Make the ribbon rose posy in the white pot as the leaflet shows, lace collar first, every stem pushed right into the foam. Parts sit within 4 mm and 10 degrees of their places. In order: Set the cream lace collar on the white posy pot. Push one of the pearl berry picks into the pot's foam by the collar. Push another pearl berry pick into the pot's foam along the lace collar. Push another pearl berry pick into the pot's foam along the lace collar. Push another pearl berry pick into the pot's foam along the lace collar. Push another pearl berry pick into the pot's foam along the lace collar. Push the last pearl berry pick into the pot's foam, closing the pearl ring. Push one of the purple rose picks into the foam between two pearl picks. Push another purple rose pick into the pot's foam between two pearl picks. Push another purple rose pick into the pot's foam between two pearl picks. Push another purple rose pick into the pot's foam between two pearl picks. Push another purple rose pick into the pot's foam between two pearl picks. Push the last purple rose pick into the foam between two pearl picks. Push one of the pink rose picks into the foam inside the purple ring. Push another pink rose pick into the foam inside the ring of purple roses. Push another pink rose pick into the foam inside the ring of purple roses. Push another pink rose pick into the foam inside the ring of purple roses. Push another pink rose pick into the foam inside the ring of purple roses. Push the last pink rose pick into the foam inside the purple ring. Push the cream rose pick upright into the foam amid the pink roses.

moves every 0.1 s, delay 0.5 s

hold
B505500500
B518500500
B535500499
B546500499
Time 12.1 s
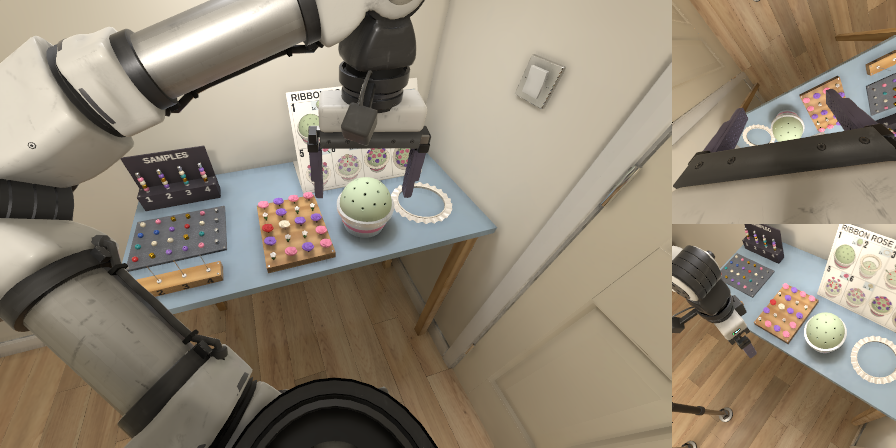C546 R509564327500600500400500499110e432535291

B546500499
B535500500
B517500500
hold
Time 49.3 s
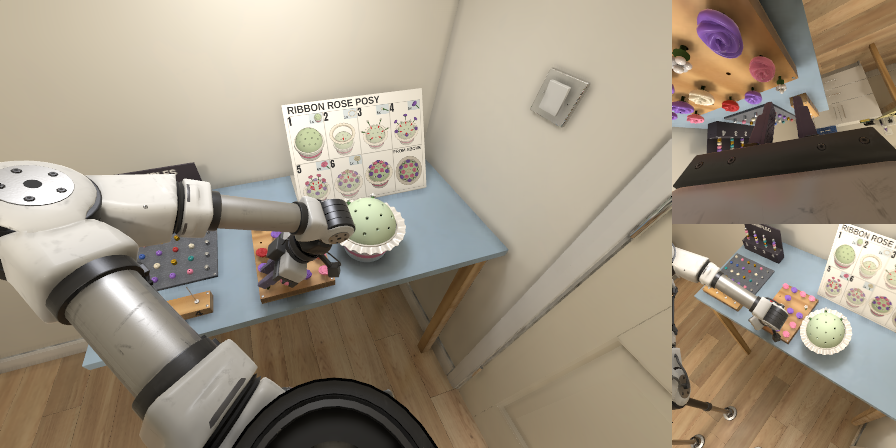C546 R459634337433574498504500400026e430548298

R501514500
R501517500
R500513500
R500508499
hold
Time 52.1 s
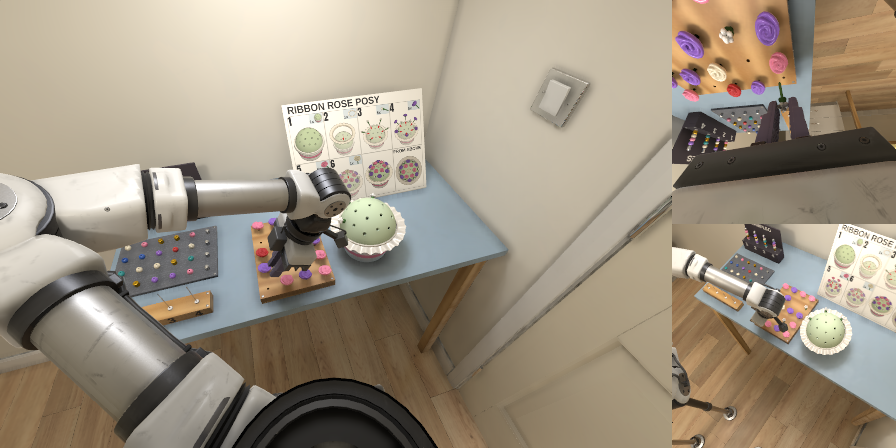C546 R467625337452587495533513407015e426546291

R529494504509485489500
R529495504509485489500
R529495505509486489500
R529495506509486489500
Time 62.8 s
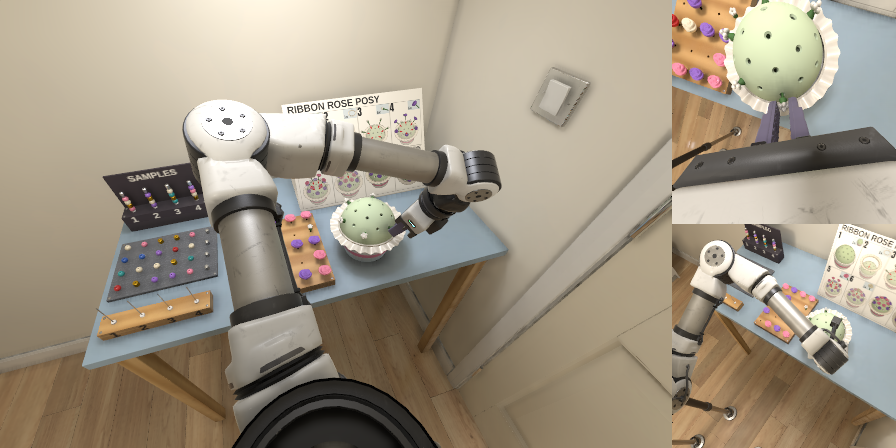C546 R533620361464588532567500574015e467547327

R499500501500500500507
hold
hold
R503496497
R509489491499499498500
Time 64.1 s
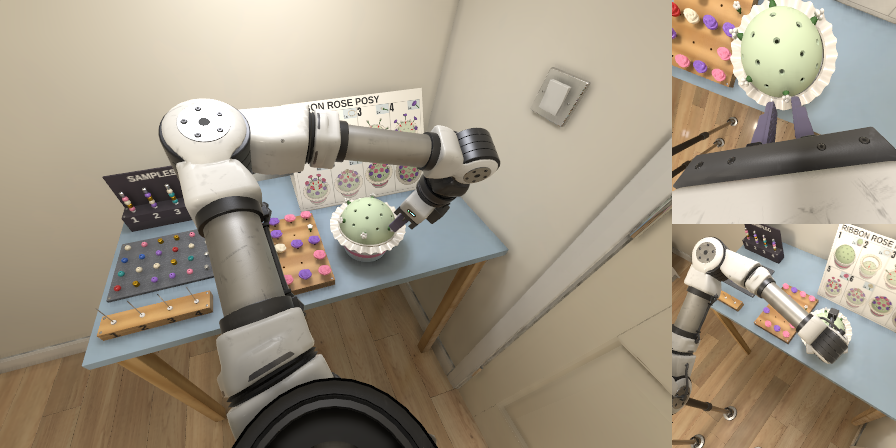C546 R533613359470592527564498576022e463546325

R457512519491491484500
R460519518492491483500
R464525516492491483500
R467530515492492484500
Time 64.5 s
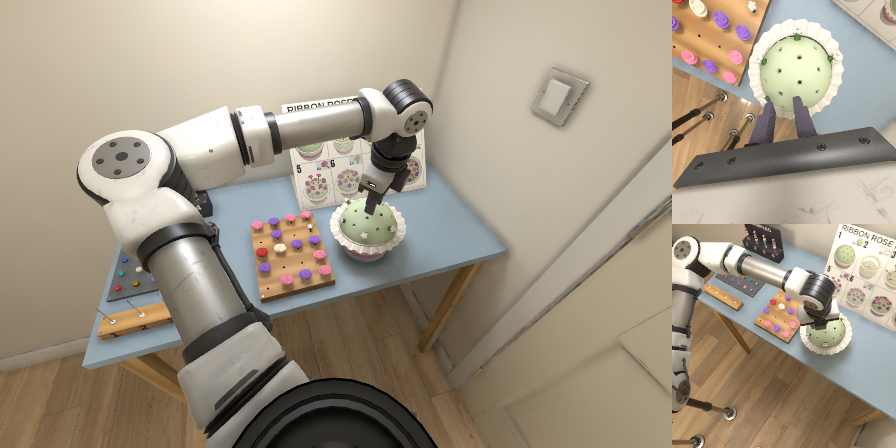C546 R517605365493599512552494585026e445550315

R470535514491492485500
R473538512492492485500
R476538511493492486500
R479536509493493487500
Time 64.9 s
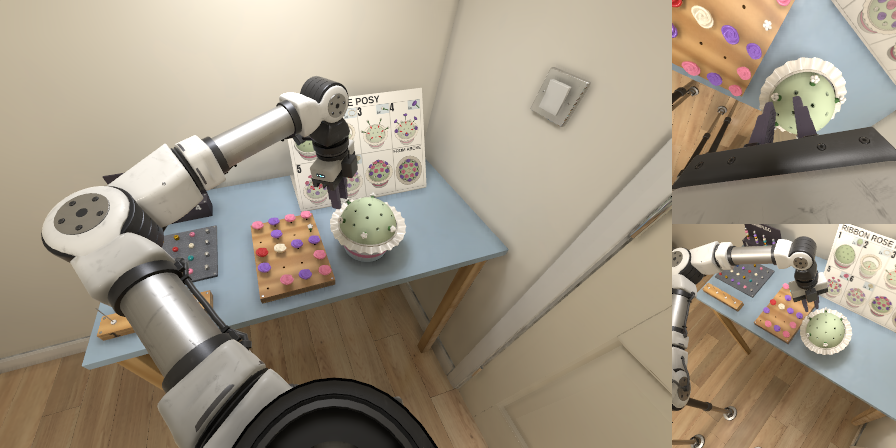C546 R500610373516599500540493591026e433563307

R485528507495495490500
R492516504
R498505501500499499500
R500500500
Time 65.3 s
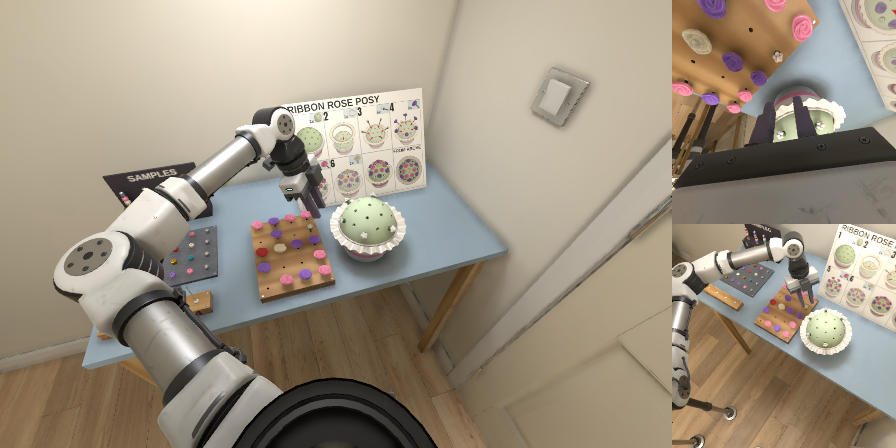C546 R488624378538592492528497596026e428578303

hold
hold
R500507500
R500514500
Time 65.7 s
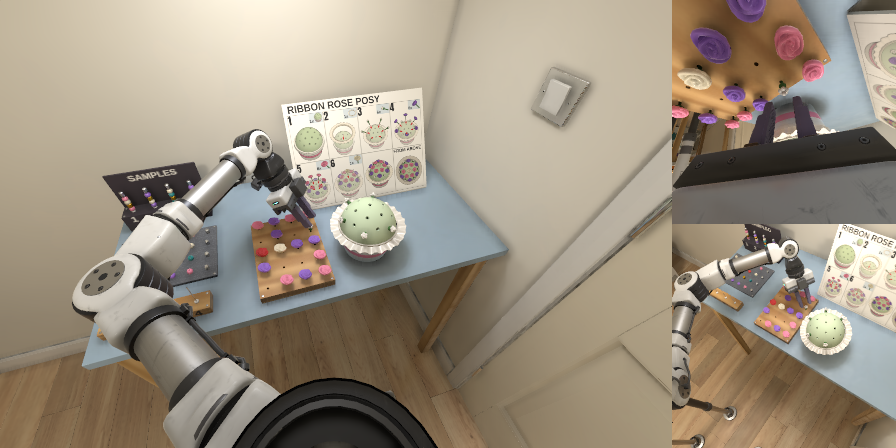C546 R483634381549587489522500597026e427588301

R500516500
R500513500
hold
R500503500
hold
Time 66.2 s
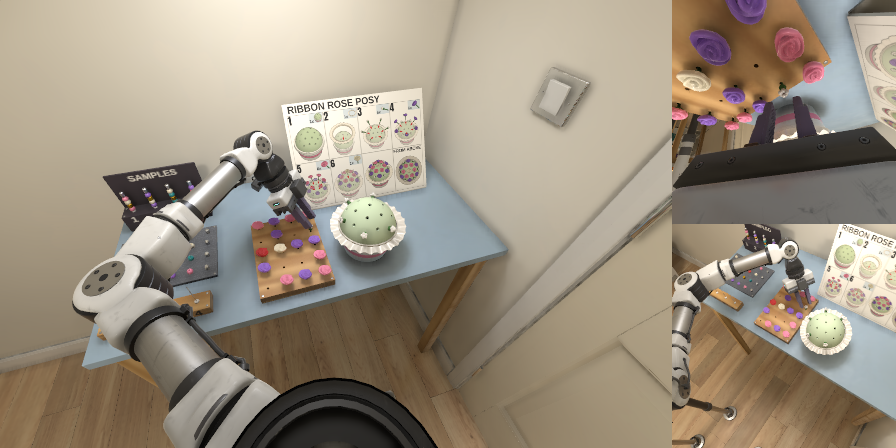C546 R483635381549587489522500597026e427589301

R500500500500500500486
hold
hold
hold
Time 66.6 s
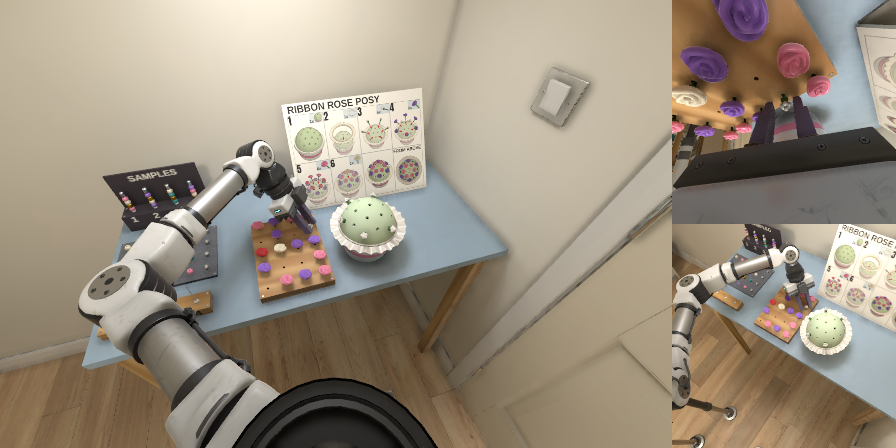C546 R483640381549587489522500598026e428591301

hold
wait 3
R500492500
R502482500500499501500
R507471500500499505500e502482507
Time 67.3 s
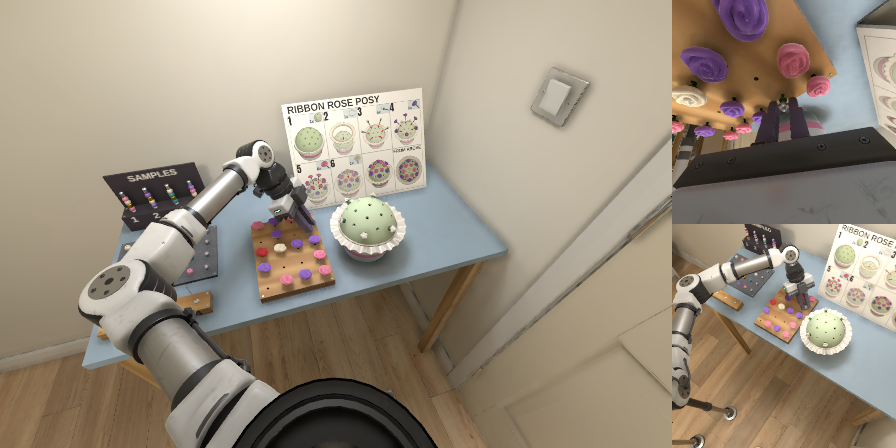C546 R483640381549587489522500598015e428591301

R514464500498499509500e506472512
R521458500497498513500e512463519
R525456500496498515500
R529456500496498517500
R532458500496497517500
R535462500496497518500
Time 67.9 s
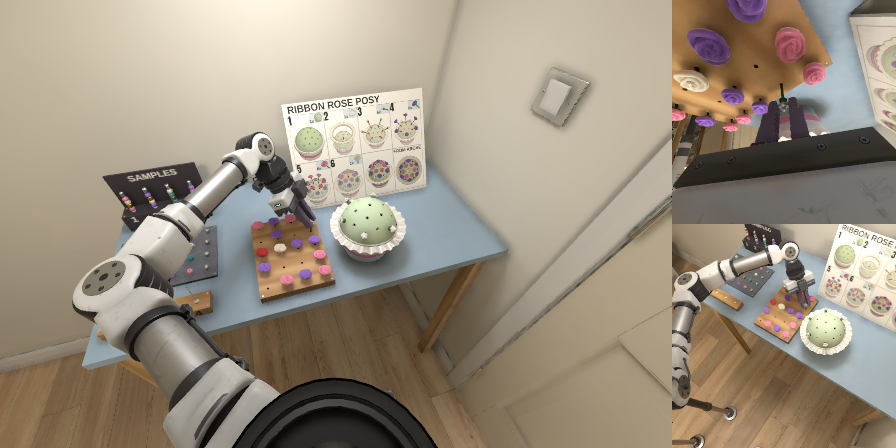C546 R484633381547588490521500598015e428588302

R538466500496497518500
R543474500496498519500
R546481501496498519500
R549492501496497518500
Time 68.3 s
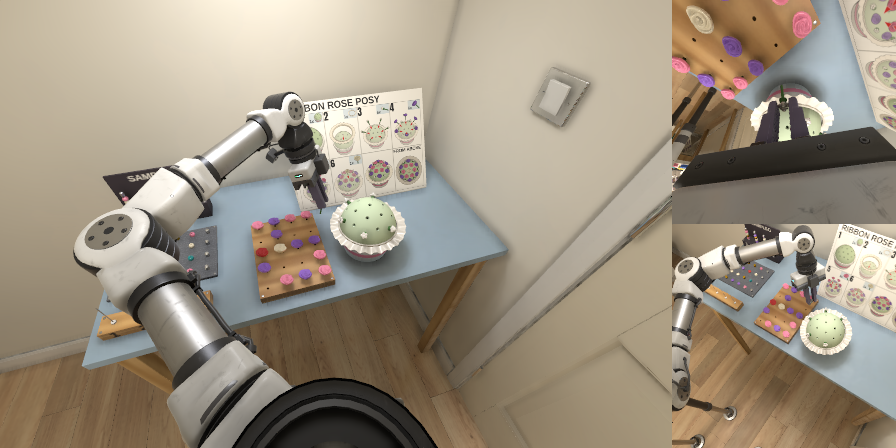C546 R494616381528595486518509598015e434571311

R550501501497497516500
R549509500497498516500
R546513500497498516500e565497516
R541519499497498517500e566500512
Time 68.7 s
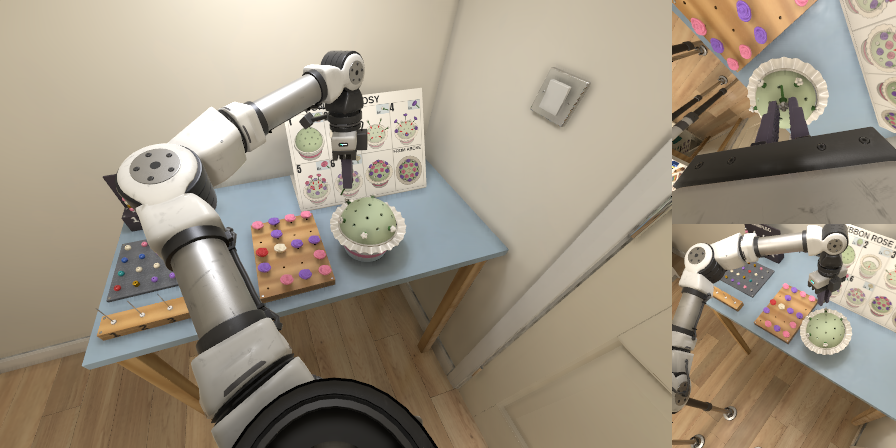C546 R509602381504598481510518598015e451555322

R533523499497497516500e562504508
R521527498497498515500e549510505
R509527498498498512500e534507502
R502519498499499508500e519505501
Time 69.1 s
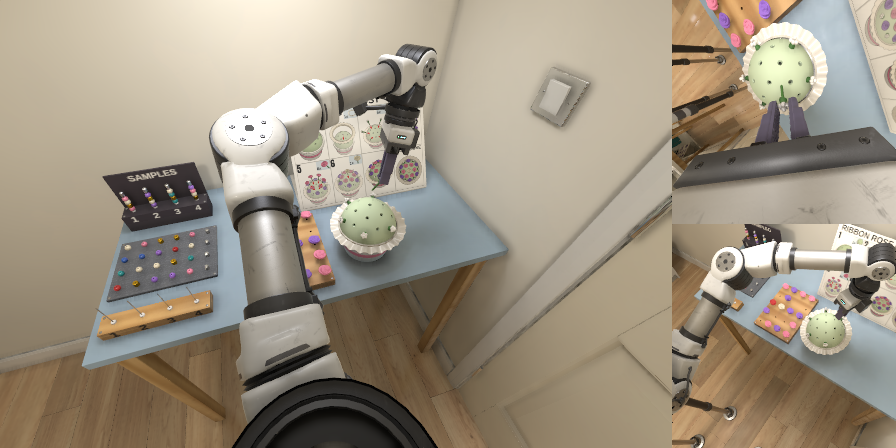C546 R529601381481595476501525597015e476551332

R499509500e507501500
hold
hold
hold
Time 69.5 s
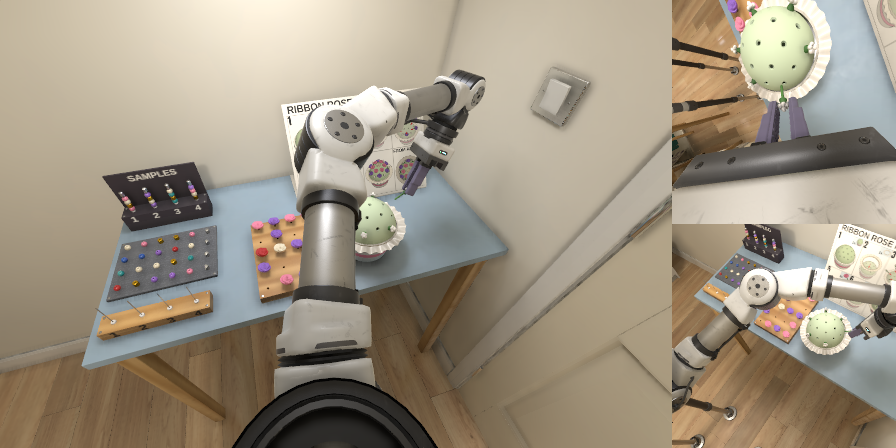C546 R543610381461587470492529595015e501553335

R498502499500499499500
R495504498499497498500
R492505498
R491505498
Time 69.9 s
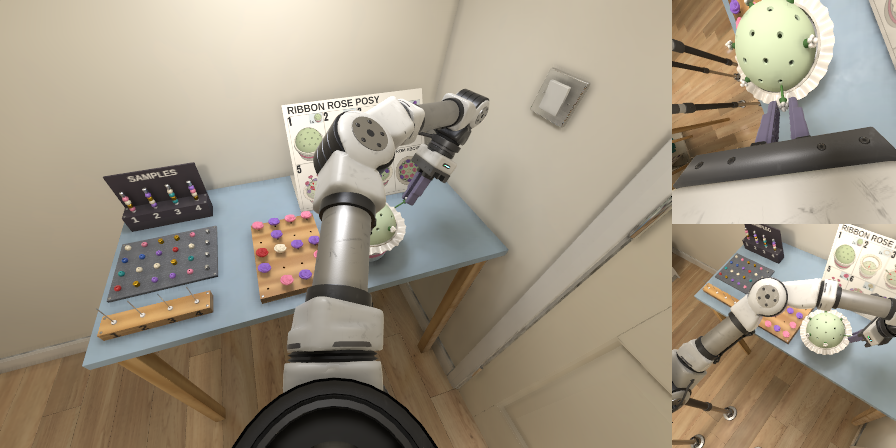C546 R543616380455584469489529595015e506554336

R491506497
R489507497
R488507497
R490506497
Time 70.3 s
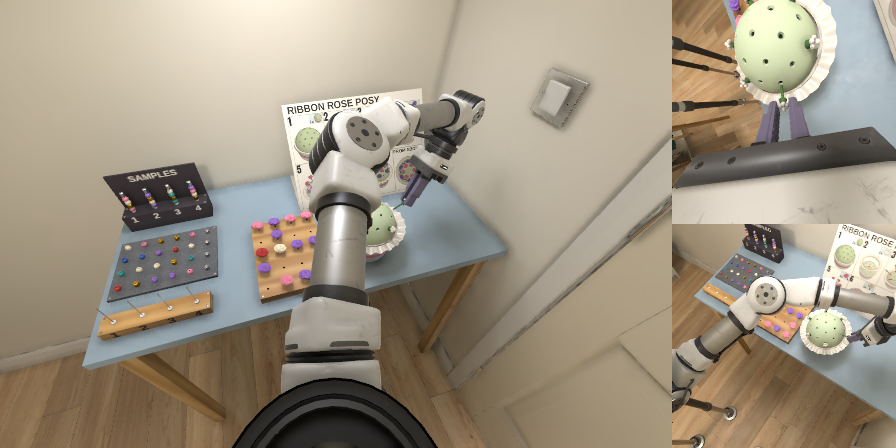C546 R542617380458584467487530594015e504554336

R493503498
hold
hold
R500500500500500500500
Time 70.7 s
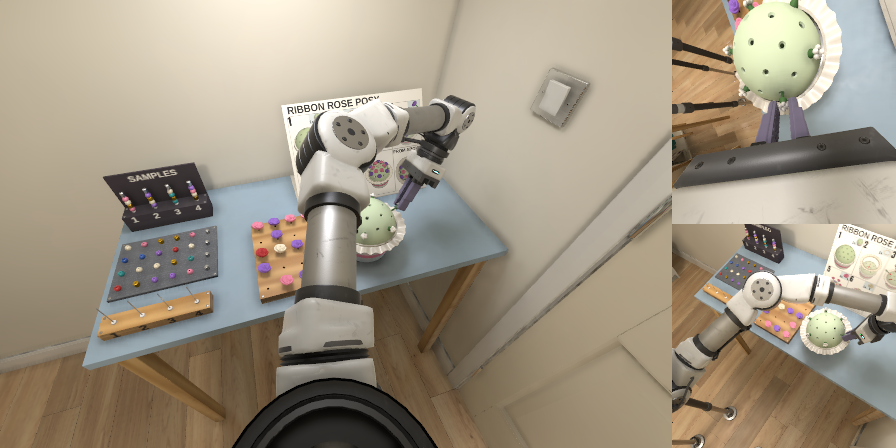C546 R538619379458584467487530594015e500554336

hold
hold
hold
R499500500500500500507
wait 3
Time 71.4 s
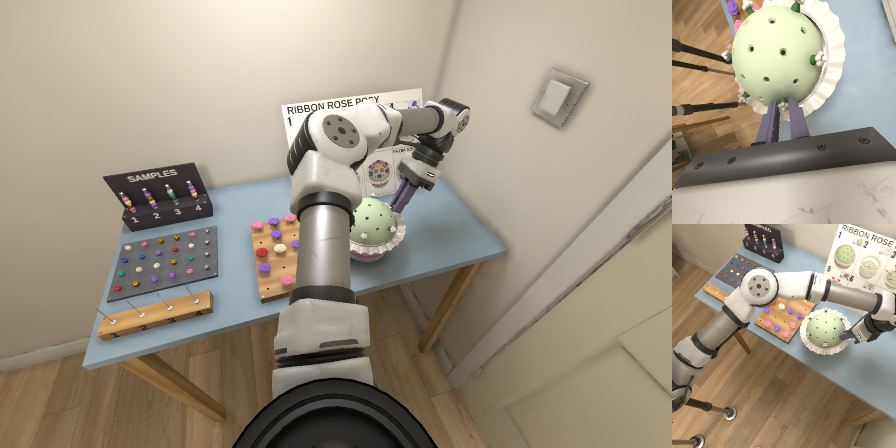C546 R536620378458585467487530594015e497554336

R501500500
R506494501
R511487503501499499514
R506478502504498494500
R493472500507496488500
R475471497508495484500
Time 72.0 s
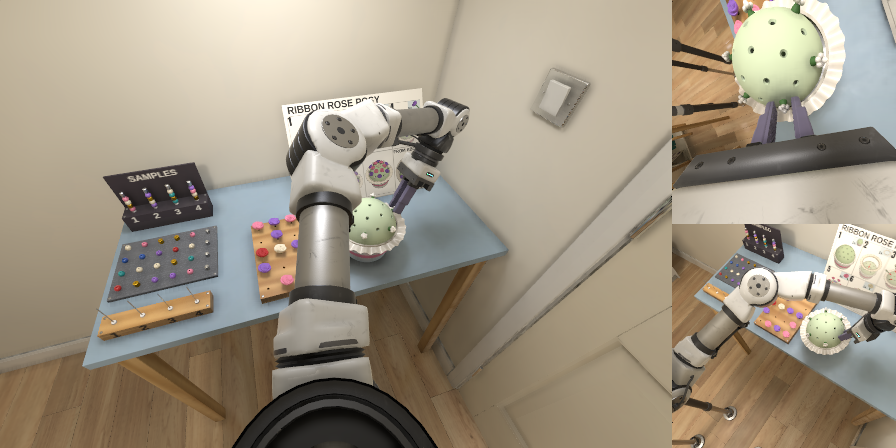C546 R536620378458585467487530594022e497554336

R463477494509494483500
R455485491508494484500e425483471
R451490490508494484500e423498469
R449495490508495484500e423511466
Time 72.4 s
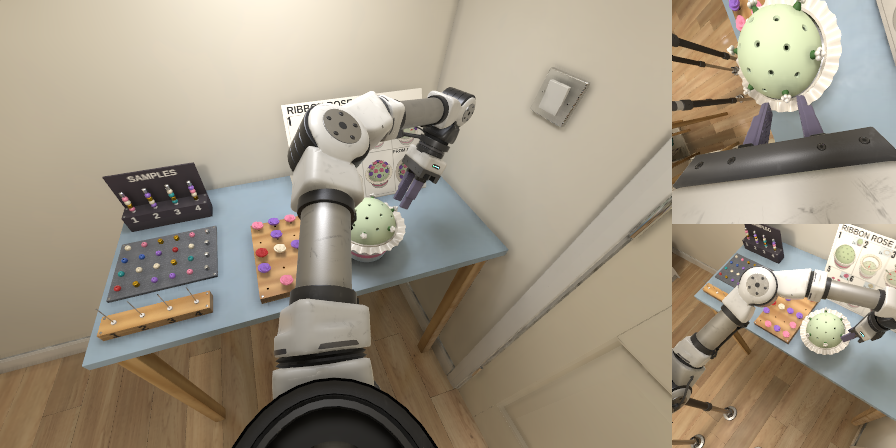C546 R538616379461587468487529595036e497551335

R449500490508495484500e426522463
R452508491508495484500e433526459
R456516492508494483500
R462525493509494483500e450524455
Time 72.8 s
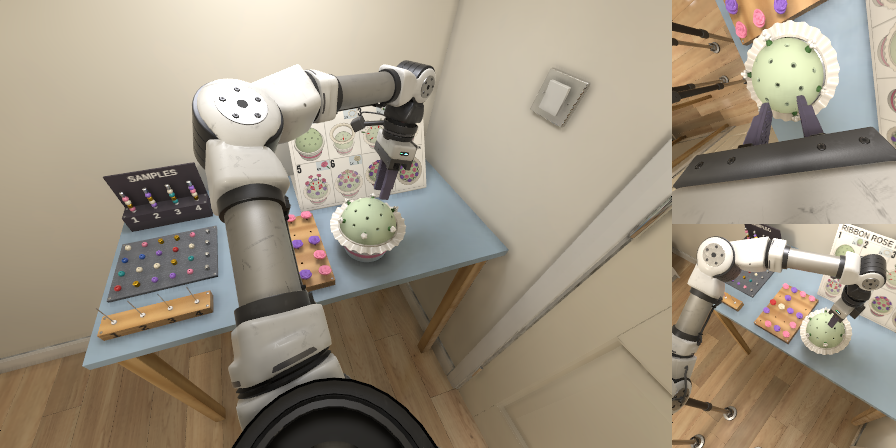C546 R526606377484596478485520597036e472541326

R468532494509494484500e457527456
R474538496508495485500
R479541497508495485500
R485541498507496486500
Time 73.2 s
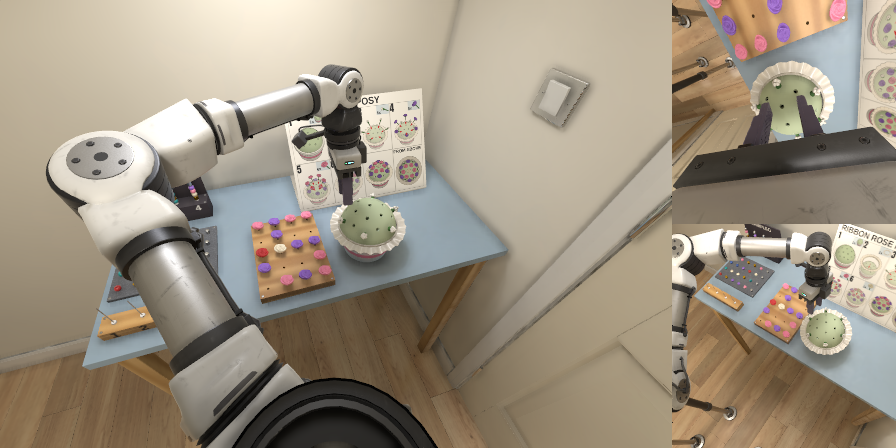C546 R503607372510599491481511598036e442548311

R489538498506496488500
R494526499504497493500
R497513500502498497500
R499503500501500499500
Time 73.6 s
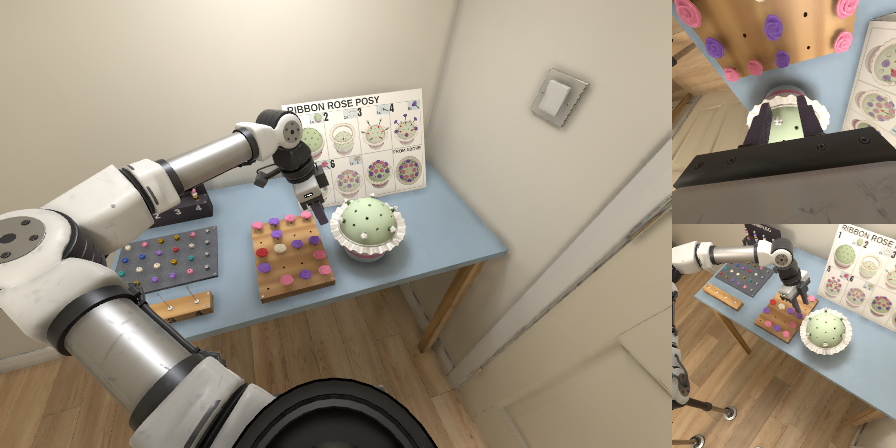C546 R491620370532595505475504597036e424560294

R500501500
hold
hold
hold
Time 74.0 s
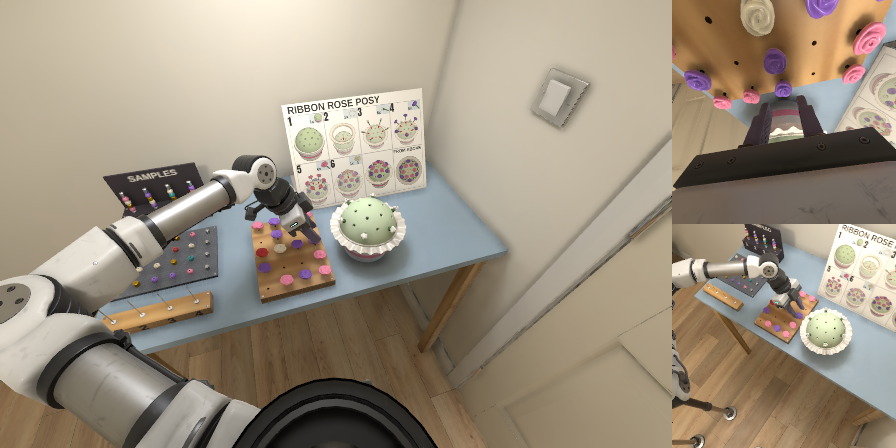C546 R487633370544589514470500595036e417575284

R500507500
R501515500
R501517500
R500513500
R499507500
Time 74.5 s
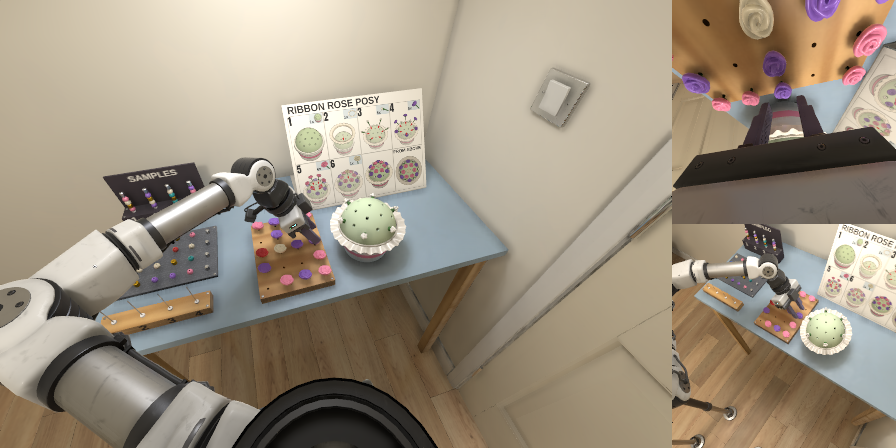C546 R487634370545588514470500596036e416576283

hold
hold
R500500500500500501497
hold
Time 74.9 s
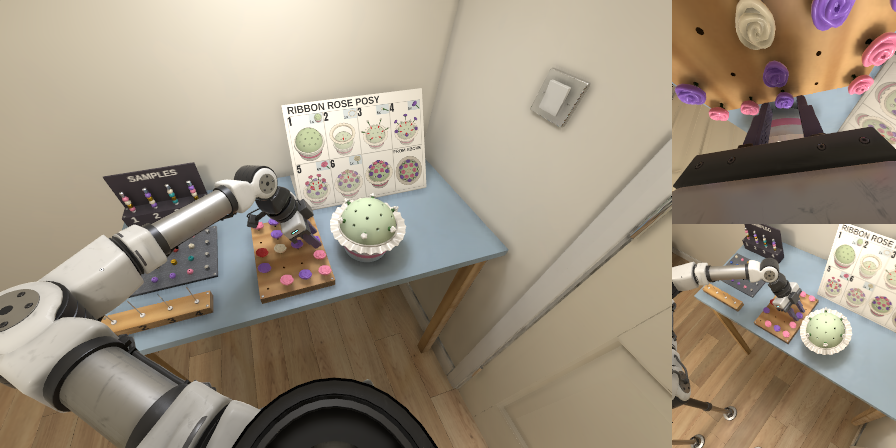C546 R487639370545588514471500596036e416578283

hold
hold
R500500500500500500497
hold
R500500500500500500497
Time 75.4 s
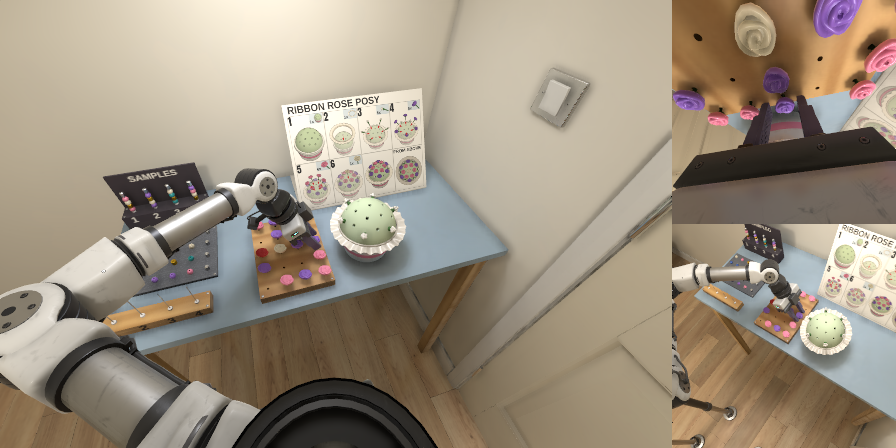C546 R487640370545588514470500596036e417578284

hold
R500500500500500500497
hold
hold
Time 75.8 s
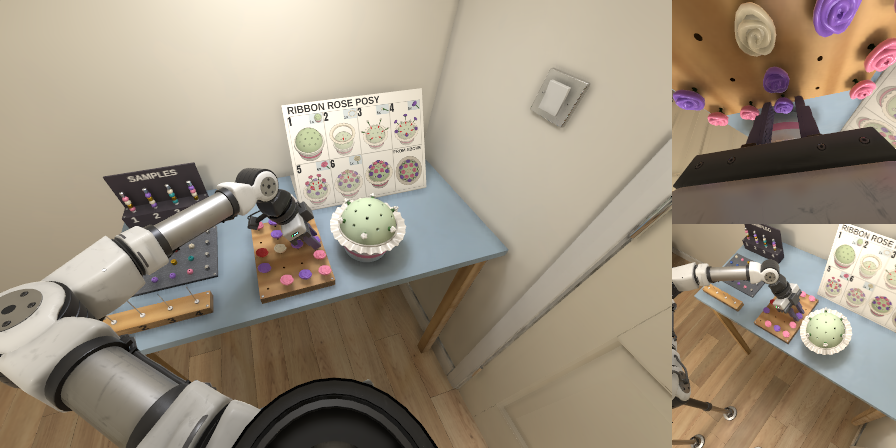C546 R487640370544589514470500596030e417578284

R500500500500500500497
hold
hold
R500500500500500500497
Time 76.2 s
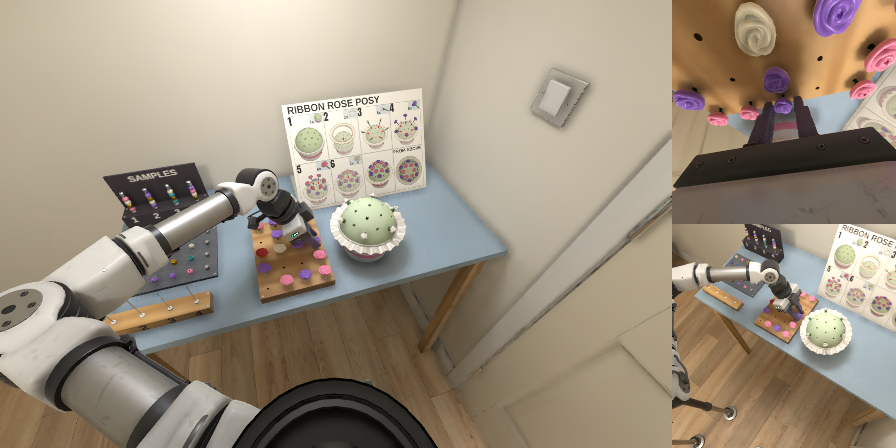C546 R487640370544589514470500596027e417578284

R500499500
R500491500
R501481501500500500497
R505468502497499503500
R511458505494498507500e512467521
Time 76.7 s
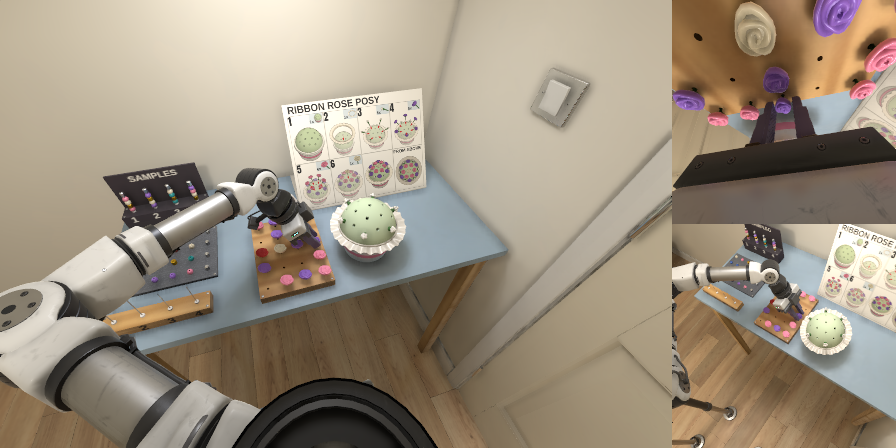C546 R487640370544589514470500596023e417578284

R516451507491498510497
R519449508489498511500
R522449509488497513500
R525451510488497514497
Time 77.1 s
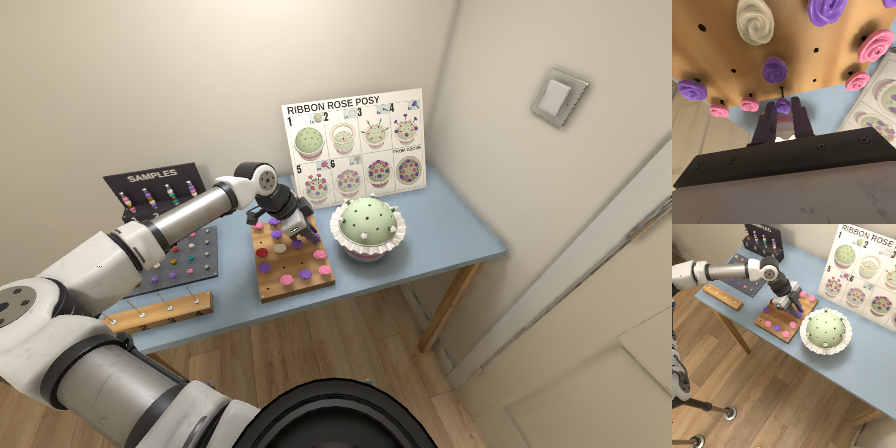C546 R487635370544589514470500595021e417576284

R529456513488497514500
R532462514487496514500
R538475516487496515500
R542488518487497515497
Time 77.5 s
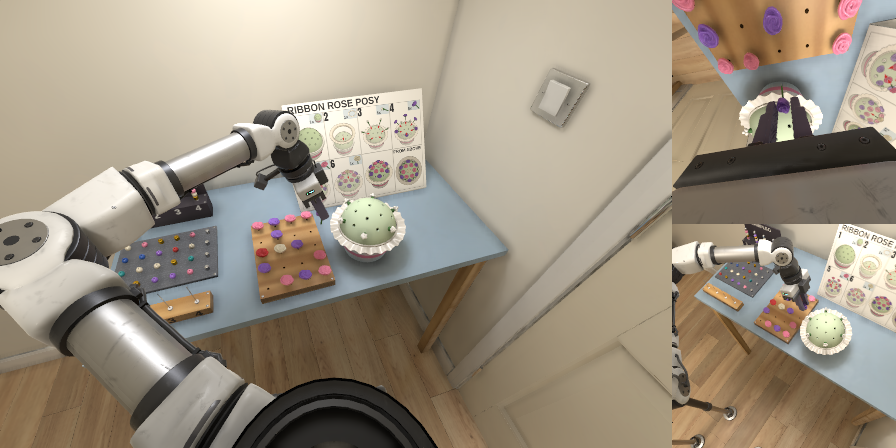C546 R493616372531595502467508594019e424561294

R544506520488497514500
R544519520489497512500
R542528518491497511500
R538529516491498511500
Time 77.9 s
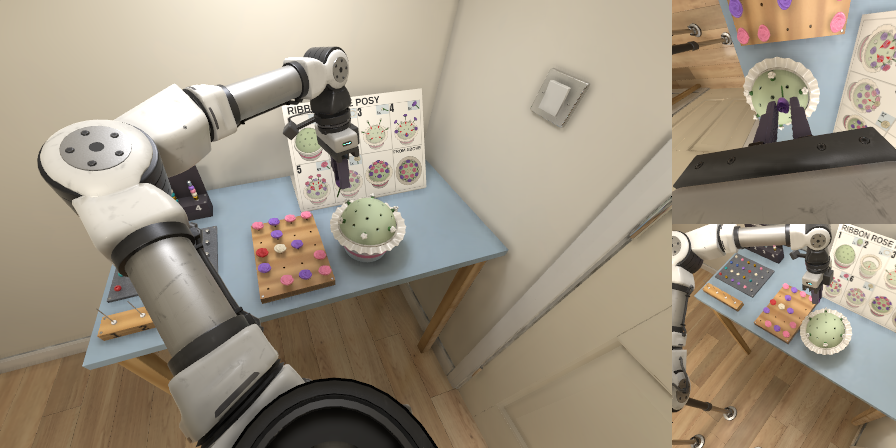C546 R504600377514598488461516590018e443545310

R530529511492498510500e562525519
R522526507493498509500e553521511
R511517503496499506500e532512505
Re512504501
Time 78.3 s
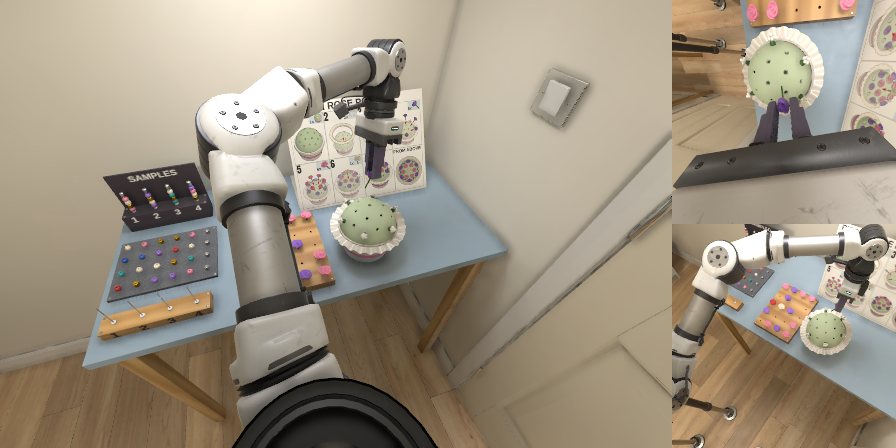C546 R521600385497596471453524585017e471546328

R499502500
hold
hold
hold
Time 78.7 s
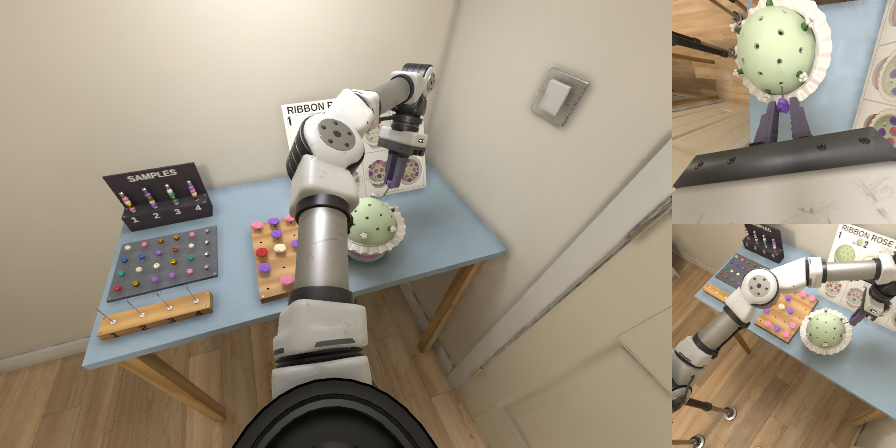C546 R535612390484590458446527580017e496555336

hold
R498502497500499500500
R497504494499498499500
R495506494
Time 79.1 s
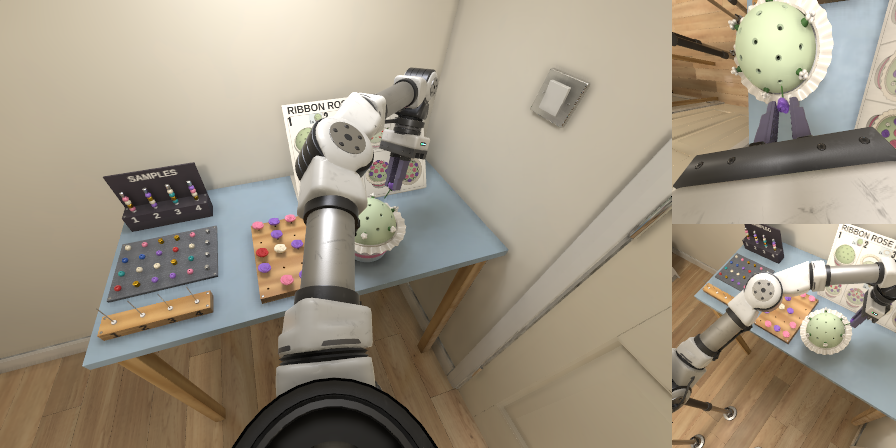C546 R535613390483589458446527580017e499557336

R495507494
R494507493
R494507492
R493507493
R494507494
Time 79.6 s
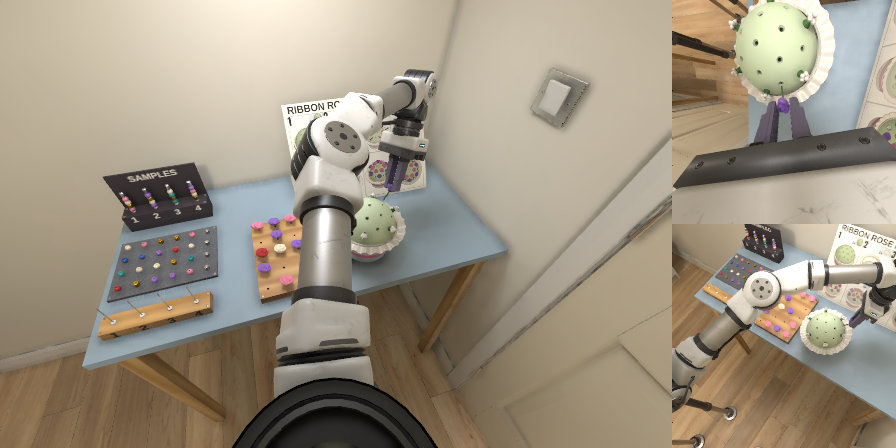C546 R534613389483589458445527579017e497556336

R496504496
hold
hold
hold
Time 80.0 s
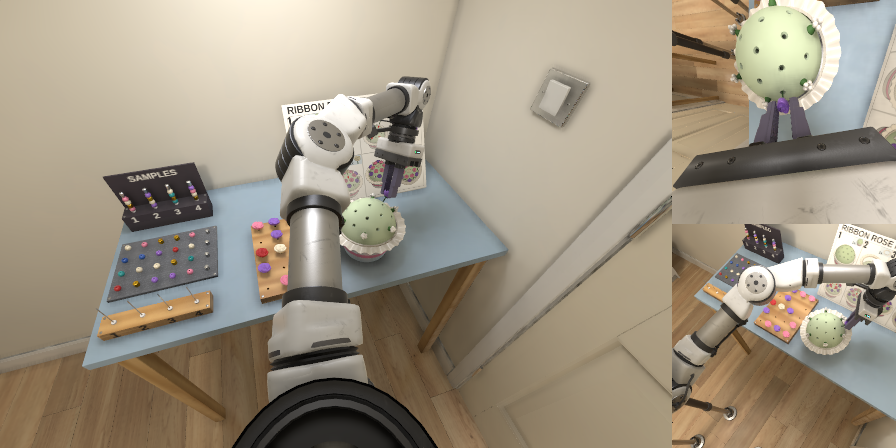C546 R532616386484589457445528579017e492556336

R499501499500500500516
hold
hold
hold
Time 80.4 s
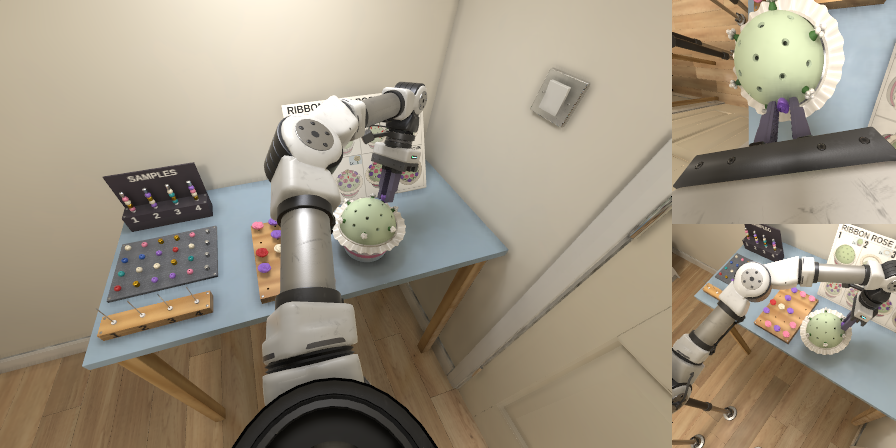C546 R530618384484589458445528579017e489555335

hold
hold
R503496503
R507488508501500499500
R505480509504501496503
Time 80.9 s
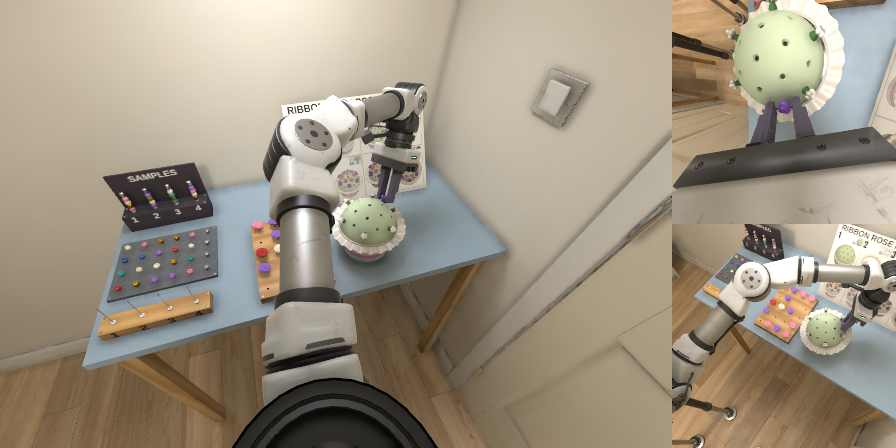C546 R530618384484589458445528579030e488555335

R496473505508503491500
R480474498511503488500
R467481491513503487500
R458492486512503487500
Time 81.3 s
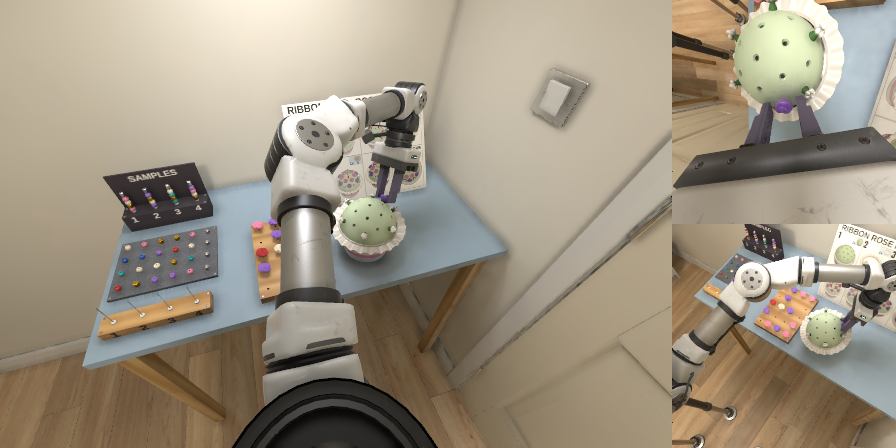C546 R531617385485589458445528579033e489555335

R454500483511503487500
R453507482511503487500e429504461
R453511482511503487500e432513458
R455516482510503488500e439518456
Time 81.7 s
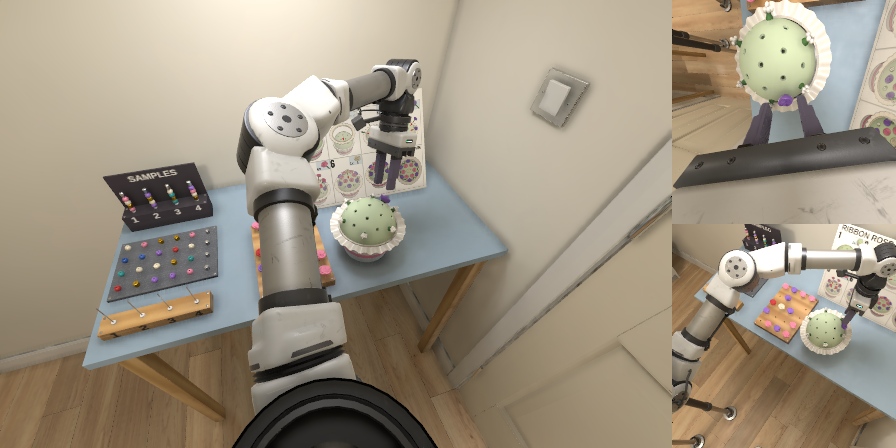C546 R527608386495595469451525584036e481548332

R458520483510503488500
R461525485510503488500
R463527487510503489500
R466529487510503489500
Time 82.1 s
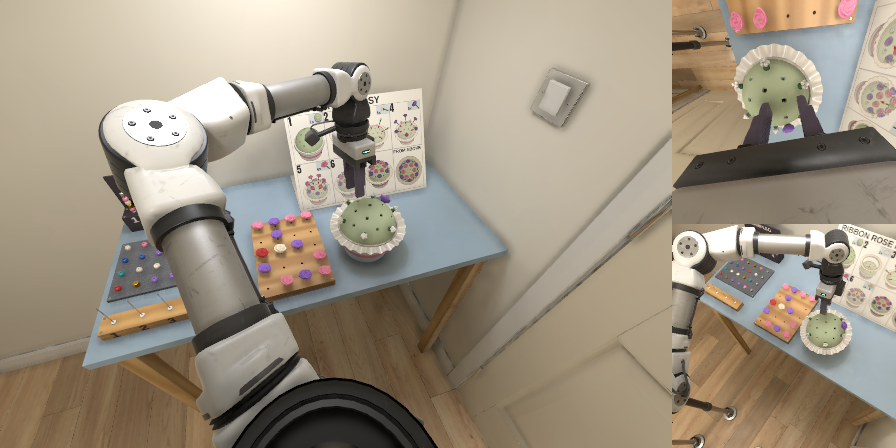C546 R511608380509598483458519589036e453543317

R469531488509503490500
R472532489509502490500
R476531491508502491500
R482523493506501493500
